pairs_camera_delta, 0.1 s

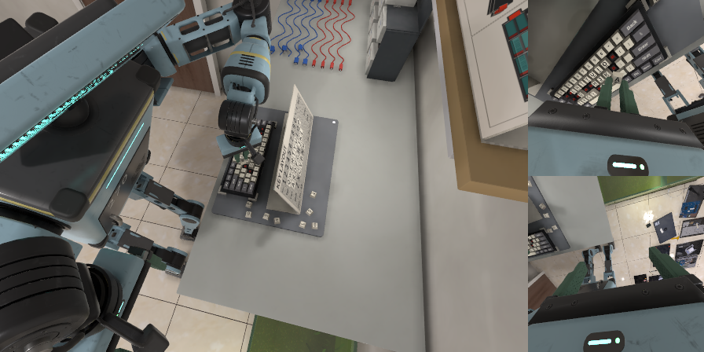R -181 192 394, 2 47 88, -24 86 -45, 110. L -69 -58 806, -3 36 93, -92 36 -17, 14. Base. Camera 770, -1 -47 -88

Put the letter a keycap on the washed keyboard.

R: position x=+0 y=+0 z=+0 rotation rx=-0.1 ry=+0.0 rz=+0.0 | L: position x=+11 y=-44 z=+22 rotation rx=-0.1 ry=-8.2 rz=-14.9 grip=-5
